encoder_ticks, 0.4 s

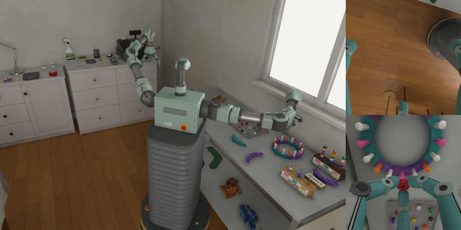R joints 86 97 -75 87 -134 125 19, 292 -662 145, 0 0 -100, -28 96 0, 16, tips 0 -16 146, 14 8 146, -14 8 146. L joints 141 42 -128 61 -111 138 -131, 498 414 399, 0 0 -100, 0 -100 0, 142, tips 0 82 147, 71 -41 147, -71 -41 147. Torso joints 318. Base. Camera -1323 -427 1044, 82 29 -49, 34 -94 2
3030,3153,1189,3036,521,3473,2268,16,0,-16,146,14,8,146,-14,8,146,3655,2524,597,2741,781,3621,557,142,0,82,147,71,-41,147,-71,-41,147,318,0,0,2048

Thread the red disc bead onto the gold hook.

3046,3279,1200,3012,479,3529,2181,1,0,-14,146,11,6,145,-10,6,145,3654,2525,598,2741,781,3619,559,142,0,82,147,71,-41,147,-71,-41,147,319,0,0,2048
